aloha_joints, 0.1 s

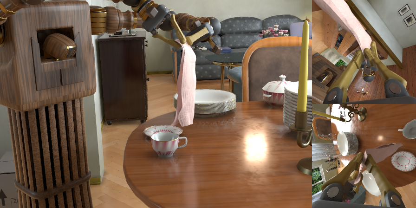R joints 113 -5 80 79 74 58 -25, 536 184 325, 61 35 -71, -62 -36 -70, 2. L joints 81 73 96 93 -12 -55 64, 503 260 318, 25 -96 -15, 87 15 48, 2. Torso joints 398. Camera 1317 -727 450, -68 69 -26, 72 69 -4
[1.417, 1.266, 1.678, 1.631, -0.207, -0.954, 1.112, 0.02, 1.973, -0.094, 1.390, 1.385, 1.293, 1.011, -0.429, 0.02, 0.398]

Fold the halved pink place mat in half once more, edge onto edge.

[1.414, 1.267, 1.678, 1.632, -0.205, -0.953, 1.109, 0.00, 1.857, -0.081, 1.523, 1.386, 1.163, 1.127, -0.468, 0.00, 0.398]
